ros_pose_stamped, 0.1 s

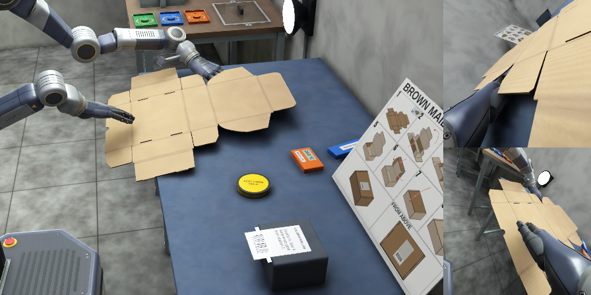R 329 -51 829, 4 2 -100, 75 66 5, 29, tips 55 104 75, 26 143 97, 4 153 102, -17 145 98, -40 121 88. L 682 232 780, 31 -23 -92, -57 73 -37, 29, tips 55 -104 75, 26 -143 97, 5 -153 102, -17 -145 97, -39 -121 88. Base. Camera 506 -1357 1638, 11 83 -55, 99 -12 0
right_pose: {position: {x: 0.3286, y: -0.0510, z: 0.8292}, orientation: {x: 0.410, y: 0.912, z: 0.020, w: 0.015}}
right_gripper: {position: 0.0293}
right_thumb: {thumb_x: 0.0553, thumb_y: 0.1038, thumb_z: 0.0746}
right_index: {index_x: 0.0264, index_y: 0.1432, index_z: 0.0967}
right_middle: {middle_x: 0.0041, middle_y: 0.1530, middle_z: 0.1024}
right_ring: {ring_x: -0.0174, ring_y: 0.1448, ring_z: 0.0976}
right_little: {little_x: -0.0398, little_y: 0.1210, little_z: 0.0877}
left_pose: {position: {x: 0.6816, y: 0.2316, z: 0.7801}, orientation: {x: -0.326, y: 0.925, z: -0.164, w: 0.109}}
left_gripper: {position: 0.0293}
left_thumb: {thumb_x: 0.0554, thumb_y: -0.1038, thumb_z: 0.0747}
left_index: {index_x: 0.0264, index_y: -0.1432, index_z: 0.0967}
left_middle: {middle_x: 0.0046, middle_y: -0.1530, middle_z: 0.1023}
left_ring: {ring_x: -0.0174, ring_y: -0.1452, ring_z: 0.0973}
left_little: {little_x: -0.0393, little_y: -0.1210, little_z: 0.0878}
base: {forward: 0.0000, left: 0.0000, turn_left: 0.000}

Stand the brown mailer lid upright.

right_pose: {position: {x: 0.3810, y: -0.0419, z: 0.8297}, orientation: {x: 0.445, y: 0.894, z: 0.050, w: 0.028}}
right_gripper: {position: 0.0281}
right_thumb: {thumb_x: 0.0553, thumb_y: 0.1039, thumb_z: 0.0745}
right_index: {index_x: 0.0263, index_y: 0.1432, index_z: 0.0967}
right_middle: {middle_x: 0.0042, middle_y: 0.1535, middle_z: 0.1026}
right_ring: {ring_x: -0.0173, ring_y: 0.1448, ring_z: 0.0975}
right_little: {little_x: -0.0397, little_y: 0.1230, little_z: 0.0851}
left_pose: {position: {x: 0.6818, y: 0.2317, z: 0.7798}, orientation: {x: -0.326, y: 0.924, z: -0.164, w: 0.109}}
left_gripper: {position: 0.0292}
left_thumb: {thumb_x: 0.0557, thumb_y: -0.1043, thumb_z: 0.0750}
left_index: {index_x: 0.0263, index_y: -0.1433, index_z: 0.0966}
left_middle: {middle_x: 0.0046, middle_y: -0.1532, middle_z: 0.1021}
left_ring: {ring_x: -0.0173, ring_y: -0.1453, ring_z: 0.0972}
left_little: {little_x: -0.0397, little_y: -0.1231, little_z: 0.0850}
